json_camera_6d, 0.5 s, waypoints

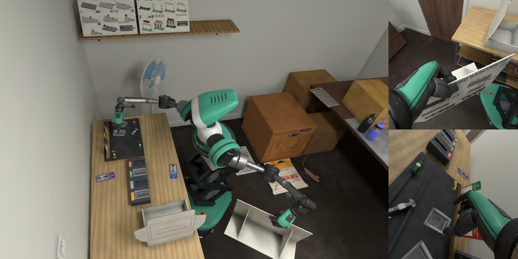R -582 -9 2000, -26 68 69, 5 72 -70, 48, tips 15 4 125, 15 90 126, 6 43 74, -10 40 66, -21 39 59. L 431 484 1428, -35 22 91, 54 -75 39, 0, tips 15 -39 124, 22 -52 126, 4 -52 125, -12 -50 122, -27 -47 108. Base. Camera 1553, 7 -70 -71
{"right": {"position": [-0.582, -0.009, 2.000], "rotation": [0.966, 0.144, 0.216, 0.048, 0.717, -0.695], "gripper": 0.048, "thumb": [0.015, 0.004, 0.125], "index": [0.015, 0.090, 0.126], "middle": [0.006, 0.043, 0.074], "ring": [-0.010, 0.040, 0.066], "little": [-0.021, 0.039, 0.059]}, "left": {"position": [0.431, 0.484, 1.428], "rotation": [-0.768, -0.626, -0.138, 0.539, -0.747, 0.389], "gripper": 0.000, "thumb": [0.015, -0.039, 0.124], "index": [0.022, -0.052, 0.126], "middle": [0.004, -0.052, 0.125], "ring": [-0.012, -0.050, 0.122], "little": [-0.027, -0.047, 0.108]}, "base": [0.000, 0.000, 0.000]}

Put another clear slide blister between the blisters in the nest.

{"right": {"position": [-0.589, -0.010, 2.017], "rotation": [0.965, 0.149, 0.217, 0.044, 0.722, -0.691], "gripper": 0.048, "thumb": [0.015, 0.004, 0.125], "index": [0.015, 0.090, 0.126], "middle": [0.006, 0.043, 0.074], "ring": [-0.010, 0.040, 0.065], "little": [-0.021, 0.039, 0.059]}, "left": {"position": [0.431, 0.484, 1.427], "rotation": [-0.768, -0.625, -0.137, 0.540, -0.748, 0.387], "gripper": 0.000, "thumb": [0.016, -0.067, 0.111], "index": [0.019, -0.031, 0.116], "middle": [0.004, -0.048, 0.123], "ring": [-0.012, -0.048, 0.121], "little": [-0.026, -0.046, 0.108]}, "base": [0.000, 0.000, 0.000]}
